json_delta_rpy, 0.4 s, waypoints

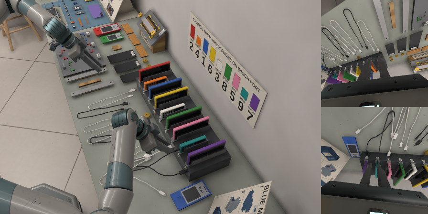R 707 -230 164, 55 -5 -83, 10 99 1, 21. L 585 266 212, 51 -14 -85, 25 97 0, 24. Base. Camera 435 -801 1122, 26 60 -75, 92 -40 0

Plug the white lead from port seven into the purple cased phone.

{"right": {"position": {"x": -34.8, "y": -49.8, "z": 4.9}, "rotation": {"roll": 1.0, "pitch": 10.4, "yaw": -29.3}}, "left": {"position": {"x": 0.4, "y": 0.0, "z": -0.3}}}
